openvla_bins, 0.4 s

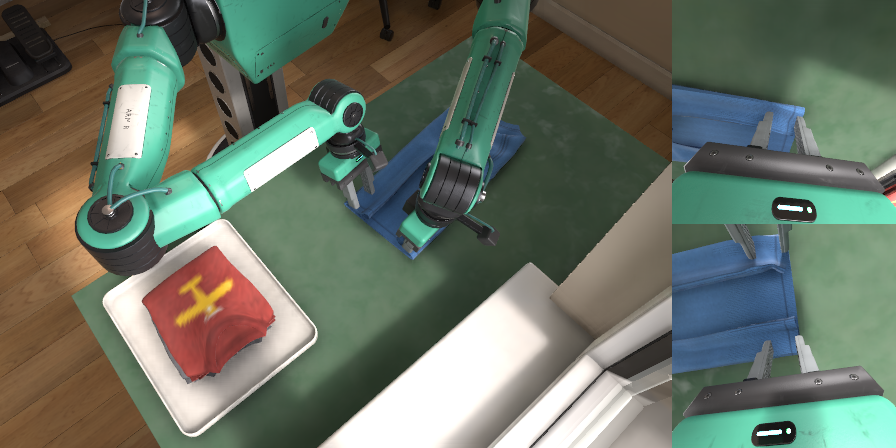R 48 -56 968, 22 63 74, -69 64 -34, 33. L 145 26 923, -10 39 91, -69 64 -35, 33. Base. Camera 846, -3 -50 -87

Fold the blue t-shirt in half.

129 128 131 128 128 128 77 129 130 137 128 128 128 76 128 128 128
